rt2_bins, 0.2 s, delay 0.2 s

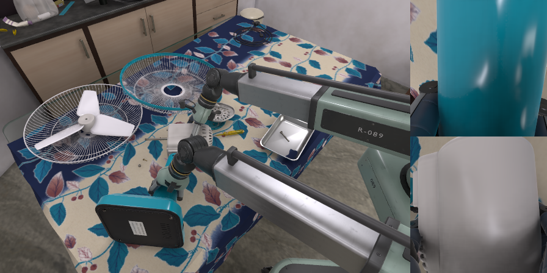R 626 -458 810, 40 31 -86, 8 -95 -30, 120, tips 0 -68 147, 12 68 147, -12 69 147. L 690 -232 793, 45 10 -89, -89 8 -45, 0, tips 0 12 139, 12 2 141, -12 0 142. Camera 514 117 1488, 6 -66 -75, -100 -7 -2

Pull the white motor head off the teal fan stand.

0 127 128 130 128 128 128 43 128 128 128 128 128 128 128 128 128 128 128 129 128 128 128 255 128 128 128 128 128 128 128 128 128
